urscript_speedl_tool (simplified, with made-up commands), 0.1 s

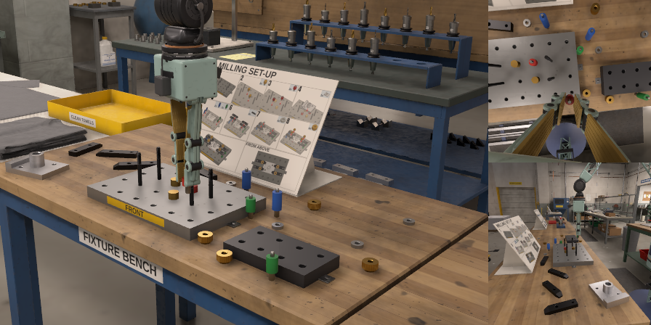R -112 454 1285, 1 100 -2, 56 -2 -83, 22. Camera 1436, 0 32 95, 100 -1 0

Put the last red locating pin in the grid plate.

speedl(in_tool([0.020, -0.239, 0.015, 0.00, 0.00, 0.00]), a=5)
rq_move(255)
